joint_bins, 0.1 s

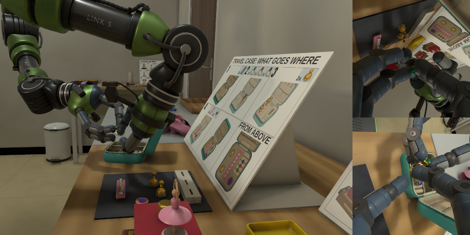R joints -5 29 45 4 -100 -106, 492 -86 887, -53 63 -56, 6 69 72, 16, tips 0 -11 146, 12 9 147, -12 35 147. L joints -51 -11 77 -114 -53 -15, 461 -62 897, 75 -49 -45, 66 46 60, 7, tips 0 12 145, 12 -17 147, -12 -6 144. Torso joints 762. Base. Camera 633 -632 1040, -6 98 -20, 100 7 3

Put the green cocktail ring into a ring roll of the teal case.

128 128 129 128 127 128 33 128 128 128 128 128 128 128 128 128 128 128 128 128 128 128 0 128 128 128 128 128 128 128 128 128 128 128 128 128
